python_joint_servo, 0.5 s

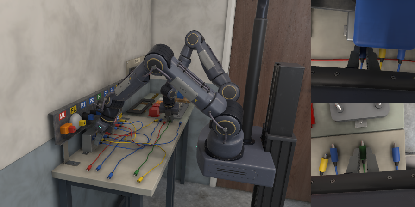R joints -2 37 -12 119 -67 40 142, 386 -331 16, -1 -41 -91, -100 1 0, 12. L joints -3 50 2 85 -47 31 39, 623 163 50, 39 0 -92, 1 -100 0, 12. Torso joints 515. Base. Camera 82 1189 571, 24 -93 -28, -96 -26 3
right.servo_j([-0.039, 0.645, -0.211, 2.079, -1.168, 0.705, 2.481])
right.gripper.move(0.012)
left.servo_j([-0.059, 0.873, 0.039, 1.488, -0.826, 0.538, 0.683])
left.gripper.move(0.012)
torso.move(0.515)
base.move(0.000, 0.000, 0.000)

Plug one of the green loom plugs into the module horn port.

right.servo_j([-0.038, 0.646, -0.211, 2.076, -1.166, 0.706, 2.478])
right.gripper.move(0.000)
left.servo_j([-0.069, 0.867, 0.020, 1.506, -0.843, 0.501, 0.705])
left.gripper.move(0.000)
base.move(0.000, 0.000, -0.001)
